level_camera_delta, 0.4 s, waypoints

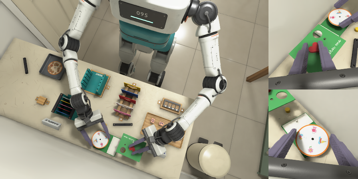R -181 935 -14, 27 70 -66, -93 0 -38, 89. L -2 888 -59, -66 68 -30, -41 0 91, 26. Base. Camera 1789, 0 96 27, 100 0 0

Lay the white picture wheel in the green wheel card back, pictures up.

R503509494500500500498 L500500500500500500490 B500500500
